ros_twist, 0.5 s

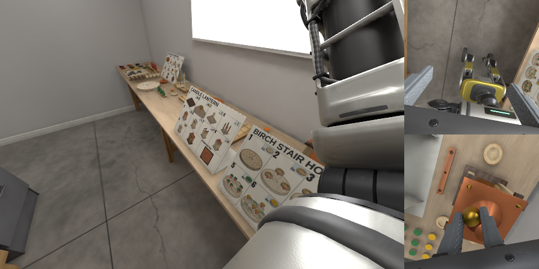R 152 -616 1120, 0 0 -100, 57 -82 0, 24. L 305 152 1414, 0 0 -100, 0 -100 0, 110. Base. Head -35 40. Camera 110 -49 1371, 63 -44 -64, -57 -82 0

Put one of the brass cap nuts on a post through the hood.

right_twist: {linear: {x: 0.004, y: 0.000, z: -0.067}, angular: {x: 0.00, y: 0.00, z: 0.00}}
right_gripper: {position: 0.017}
left_twist: {linear: {x: 0.000, y: 0.000, z: 0.000}, angular: {x: 0.00, y: 0.00, z: 0.00}}
left_gripper: {position: 0.110}
cmd_vel: {linear: {x: -0.001, y: 0.000}, angular: {z: 0.000}}
head: {pan: 0.00, tilt: 0.00}
